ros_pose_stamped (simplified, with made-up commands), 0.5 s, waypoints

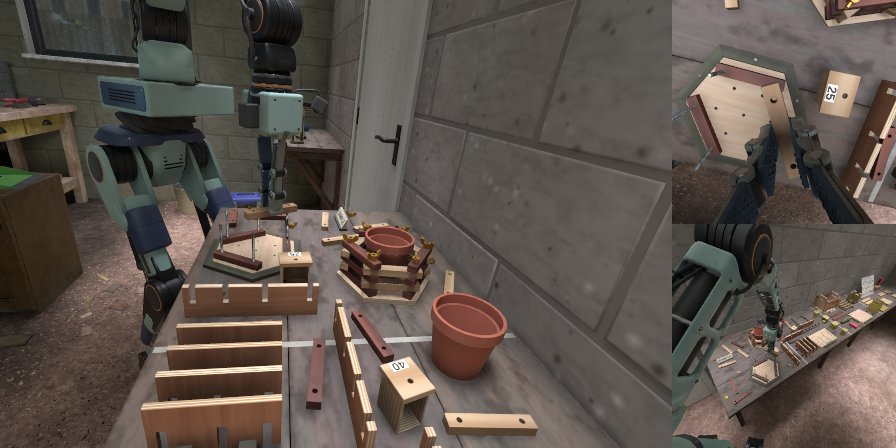R 541 -167 137, 1 0 -100, 94 -35 1, 16. Base. Camera 914 -597 334, -45 81 -38, 85 51 8
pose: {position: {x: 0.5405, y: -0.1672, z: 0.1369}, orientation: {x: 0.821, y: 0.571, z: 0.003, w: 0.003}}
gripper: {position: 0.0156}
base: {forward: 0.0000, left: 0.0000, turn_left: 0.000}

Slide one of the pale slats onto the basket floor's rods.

pose: {position: {x: 0.5382, y: -0.1659, z: 0.1163}, orientation: {x: 0.821, y: 0.571, z: 0.002, w: 0.000}}
gripper: {position: 0.0085}
base: {forward: -0.0001, left: 0.0001, turn_left: 0.000}
